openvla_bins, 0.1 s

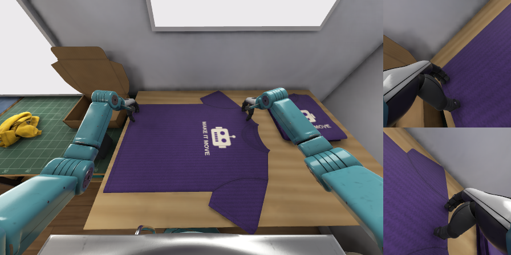R 302 -75 712, 0 62 79, -1 -79 62, 57, tips 15 10 124, 21 83 126, 4 83 125. L -314 -69 709, 0 62 78, 1 78 -62, 57, tips 15 -11 125, 21 -83 125, 4 -83 125. Base. Head 0 52. Camera 536, 0 -62 -79

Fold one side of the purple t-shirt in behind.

128 128 128 128 128 128 153 128 128 128 128 128 128 128 128 128 128 128 128 128 128 128 152 128 128 128 128 128 128 128 128 128 128 128 128 128 128
